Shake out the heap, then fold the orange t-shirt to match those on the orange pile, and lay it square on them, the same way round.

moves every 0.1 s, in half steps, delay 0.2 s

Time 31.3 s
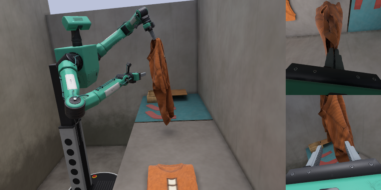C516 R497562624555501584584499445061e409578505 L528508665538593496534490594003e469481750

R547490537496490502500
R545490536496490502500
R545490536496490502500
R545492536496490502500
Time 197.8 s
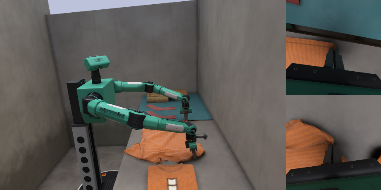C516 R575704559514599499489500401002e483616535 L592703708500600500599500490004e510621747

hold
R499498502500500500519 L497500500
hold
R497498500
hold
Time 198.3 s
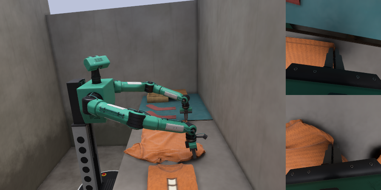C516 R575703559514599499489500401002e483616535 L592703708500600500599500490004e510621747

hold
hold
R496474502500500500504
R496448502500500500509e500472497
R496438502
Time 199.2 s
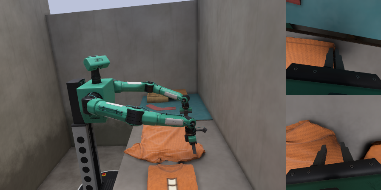C516 R575691560515599498489500401037e482609533 L592703708500600500599500490004e510621747

R536452541499500483508
R536450541499500483500e518480528 Le505504488
R534454537499500486500e518478531
R519470524499500492500e515490523
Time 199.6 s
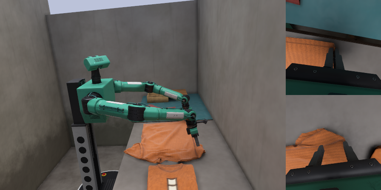C516 R584681568526597497489500401052e484605536 L592703708500600500599500490004e510621747

Re508506509
R497498500
hold
hold
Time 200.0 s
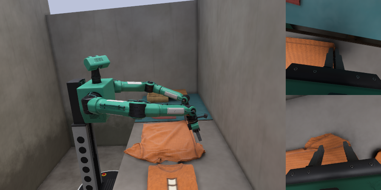C516 R587676573530595497489500401052e486601539 L592703708500600500599500490004e510620747

hold
hold
L497496500
Re503514505 Le504512493
R500506497500490497500
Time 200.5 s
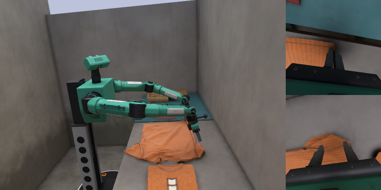C516 R587676573530595497489500401052e486602539 L592703708500600500599500490004e510620746

R504516495501476496500
R505520494501468496500
R504526493501468496500
R505526494501468496500
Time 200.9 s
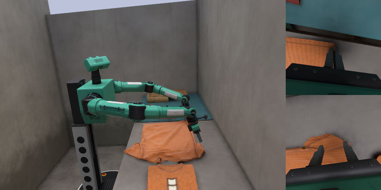C516 R588678572532595500498501400052e486605538 L592703708500600500599500490004e510621747

R505526494501468496500
R505524494501468496500
R502524494502466494497
R504524493501466493500e502528507
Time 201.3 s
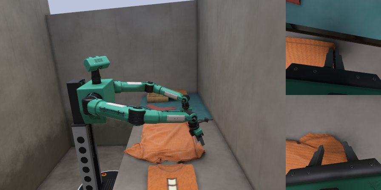C516 R590684571534594509522501403052e485611536 L592703708500600500599500490004e510621747

R504526493500468494500
R504524495501468496500
R504524495501468496500
R502524494501468496500
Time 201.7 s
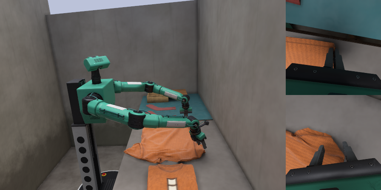C516 R591689569534592518546500411049e484616536 L592703708500600500599500490004e510621747

R501524496501468496500
R500526497501476496500
R498526499
R497524500
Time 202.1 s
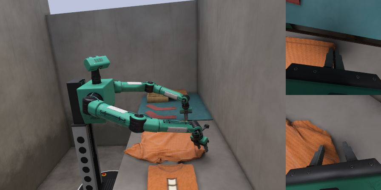C516 R592695568531591526564500423049e485623539 L592703708500600500599500490004e510621747

R497524500
R497524500
R497524500
R496516502
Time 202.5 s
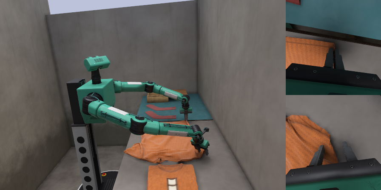C516 R593701568531590529570499428049e485628542 L592703708500600500599500490004e510621747

hold
R497508500
hold
R496508502499500502493
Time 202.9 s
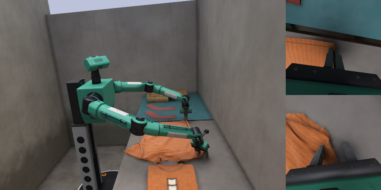C516 R593704568531590530570500428049e486630543 L592703708500600500599500490004e510621747

hold
R495506503498500499489
R493506502
R492506504497500500493
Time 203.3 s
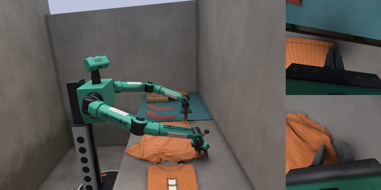C516 R593704568530590530570501428043e486630544 L592703708500600500599500490004e510621747

R490506505
R493506505498500499493e505498504
R493504505
R492504504500500500490
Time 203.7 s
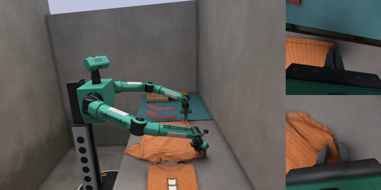C516 R592704569531591530570500428028e485629542 L592703708500600500599500490004e510621747

R490504505499500502490
R492504504497500500497
R492504504
R492504504500500500495
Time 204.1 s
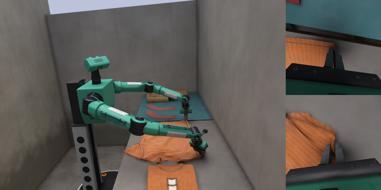C516 R591704570531590530570500428011e485628541 L592703708500600500599500490004e510621747

R492504506
R492502506
hold
hold
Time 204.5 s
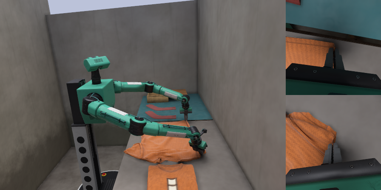C516 R590704571531590530570500428002e484628540 L592703708500600500599500490004e510621747

hold
R493484502495492496500 L497484500500500497500
R490466502492482494500 L494472500499500492500
R489454501491478492500 L492466501498502487500
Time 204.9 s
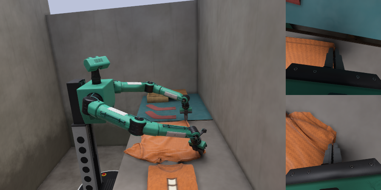C516 R590704571531590529570499429002e484628539 L592703708500600500599499490004e510621747

R483454504491478492500 L487468502498502487500
R480454502489478491500 L485470503499500489500
R476458501491478489500 L483470501499500489500
R470462501492478491500e485476474 L480472502499500489500
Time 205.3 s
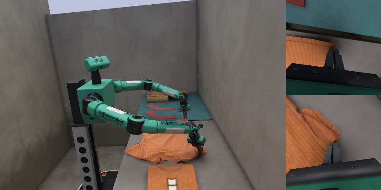C516 R588696571532591528579491440002e482623534 L591697708508600499599492489004e508617755

R466464503491478492500 L477474502499500489500
R463466503491478492500 L476476503499500489500
R462470502491478492500 L473480504499500489500
R459474502491478492500 L472484505499500489500
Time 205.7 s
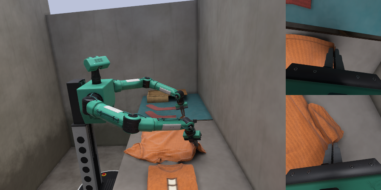C516 R581687572534590527588480456002e477617527 L586691709517598498598483489004e504612763

R458478503492478491500 L471486504498500487500
R456484505492480491500 L471488504498500487500
R455488504491480492500 L468492504499500489500
R453492502491478492500 L468496504498500490500
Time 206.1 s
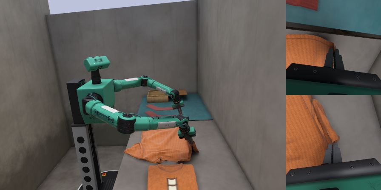C516 R572682572536590527592472473002e470614520 L580688709526596497596474490004e500610772

R453496502491478492500e476494479 L469498505498500490500
R455502504491478492500e479490482 L471502504499500489500
R458506503491478492500e479498485 L471506504499500489500e485500521
R459512502491478492500e479504485 L471510504499500489500
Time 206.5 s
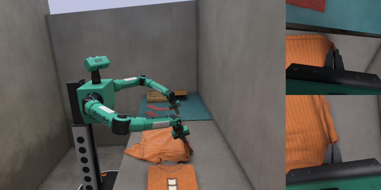C516 R562681573537589526593464490002e463612514 L574687710534594496593466490004e495609779

R459514502492478491500 L473510504499500489500
R462520502492478491500 L475516505499500489500
R466524503491478492500 L477516502499500489500
R472528502491480492500 L479520503499500489500
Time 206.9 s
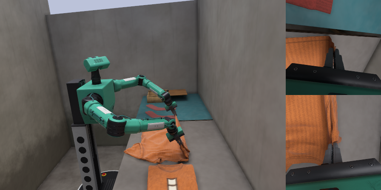C516 R554684573539588527590458508002e457612510 L568689711542591495590458490004e490610784

R475530502489480491500 L482522503498500487500
R476534501489478491500 L485524503498500487500
R482536500492478491500 L489524501499500489500
R487538500492478491500 L492526501500500487500
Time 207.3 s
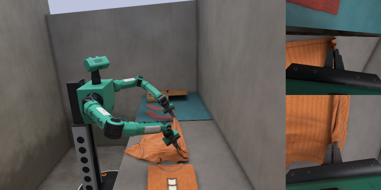C516 R548691574540588526585454525002e454614508 L564694712550587494586450491004e487613787

R492536501491480492500 L494526500499500489500
R496520502494488495500 L496516502
L499502502500500497500
hold
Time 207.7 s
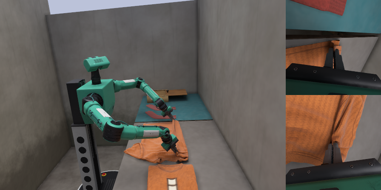C516 R546698574541587528578451539002e453618507 L563700712556583494582444491004e485618788

L497498500
hold
hold
hold
hold
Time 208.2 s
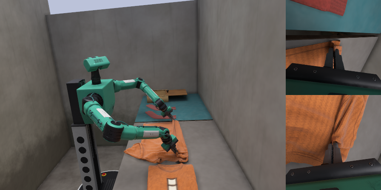C516 R546699574541587527577451541002e453618507 L563700712557582494582443491004e485619788

R503500500 L506502500
R506502500 L514504499
R508502499 L517506499
R507500498 L517506499
R503498500 L508504499
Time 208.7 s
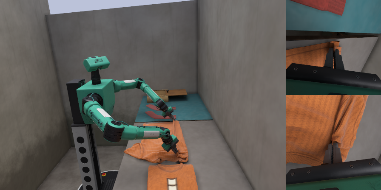C516 R547700574541587527577451541002e453618508 L564701712557582494582443491004e486619787

hold
hold
R497498500500500500515 L497498500500500500512
hold
